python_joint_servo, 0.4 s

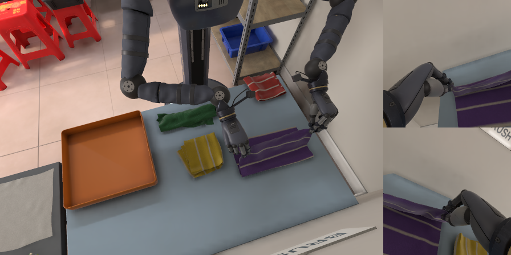R joints 44 24 -71 99 -11 -65 87, 607 -22 89, 45 19 -87, 89 -9 44, 0, tips 16 39 125, 25 49 125, 5 48 126, -10 43 56, -22 42 51. L joints 44 61 -72 107 -6 -35 104, 597 249 96, 45 -30 -84, -89 -16 -42, 0, tips 15 -42 125, 25 -50 126, 7 -47 126, -10 -43 56, -22 -42 51. Torso joints 706. Base. Camera 829 -262 847, -44 10 -89, 28 96 -3
right.servo_j([0.769, 0.425, -1.243, 1.728, -0.190, -1.129, 1.520])
right.gripper.move(0.000)
right.move_thumb(0.016, 0.039, 0.125)
right.move_index(0.025, 0.049, 0.125)
right.move_middle(0.005, 0.048, 0.126)
right.move_ring(-0.010, 0.043, 0.056)
right.move_little(-0.022, 0.042, 0.051)
left.servo_j([0.765, 1.066, -1.252, 1.859, -0.107, -0.615, 1.810])
left.gripper.move(0.000)
left.move_thumb(0.015, -0.042, 0.125)
left.move_index(0.025, -0.050, 0.126)
left.move_middle(0.007, -0.047, 0.126)
left.move_ring(-0.010, -0.043, 0.056)
left.move_little(-0.022, -0.042, 0.051)
torso.move(0.706)
base.move(0.000, 0.000, 0.000)

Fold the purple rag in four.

right.servo_j([0.700, 0.441, -1.274, 1.761, -0.291, -1.137, 1.577])
right.move_thumb(0.017, 0.057, 0.119)
right.move_index(0.022, 0.040, 0.122)
right.move_middle(0.005, 0.040, 0.122)
right.move_ring(-0.011, 0.043, 0.056)
right.move_little(-0.022, 0.042, 0.052)
left.servo_j([0.629, 1.077, -1.215, 1.893, -0.300, -0.636, 1.938])
left.move_thumb(0.016, -0.060, 0.119)
left.move_index(0.021, -0.040, 0.122)
left.move_middle(0.005, -0.039, 0.121)
left.move_ring(-0.010, -0.043, 0.055)
left.move_little(-0.021, -0.042, 0.051)
